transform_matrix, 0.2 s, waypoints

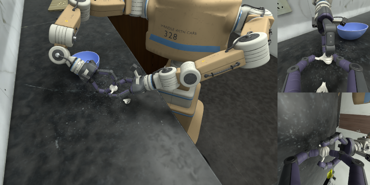R 481 -200 894, -14 80 -58, -29 53 80, 24, tips 0 -20 131, 0 21 132. L 491 -195 895, 22 -90 -37, -98 -20 -10, 45, tips 0 31 146, 0 -30 146. Camera 900 97 1401, -63 -27 -73, -38 92 -2
right matrix: -0.946 -0.292 -0.141 0.481 -0.283 0.530 0.800 -0.200 -0.158 0.797 -0.584 0.894; gripper: 0.024; thumb: 0.000 -0.020 0.131; index: 0.000 0.021 0.132
left matrix: -0.018 -0.975 0.221 0.491 -0.385 -0.197 -0.902 -0.195 0.923 -0.102 -0.372 0.895; gripper: 0.045; thumb: 0.000 0.031 0.146; index: 0.000 -0.030 0.146

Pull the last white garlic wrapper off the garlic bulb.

right matrix: -0.944 -0.299 -0.142 0.481 -0.286 0.521 0.804 -0.199 -0.166 0.800 -0.577 0.894; gripper: 0.011; thumb: 0.000 -0.021 0.129; index: 0.000 0.017 0.129
left matrix: -0.017 -0.977 0.212 0.491 -0.378 -0.190 -0.906 -0.196 0.926 -0.095 -0.366 0.896; gripper: 0.030; thumb: 0.000 0.023 0.144; index: 0.000 -0.019 0.144
